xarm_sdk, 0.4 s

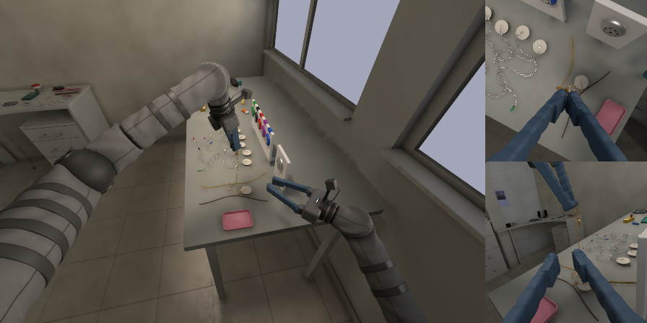R 525 -128 955, 62 78 0, 78 -62 0, 20. L 648 -9 1027, 21 -22 -95, -89 -44 -10, 0. Camera 104 -4 1434, 75 -4 -66, -5 -100 0
right.set_servo_cartesian([525.1, -127.8, 954.6, 146.5, -89.9, 84.9])
right.set_gripper_position(134)
left.set_servo_cartesian([647.5, -8.9, 1027.0, -174.0, -16.8, -65.2])
left.set_gripper_position(0)

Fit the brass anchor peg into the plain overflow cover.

right.set_servo_cartesian([525.1, -127.9, 954.6, 147.9, -89.9, 83.5])
left.set_servo_cartesian([612.9, -37.3, 1021.3, -170.4, -14.8, -85.0])
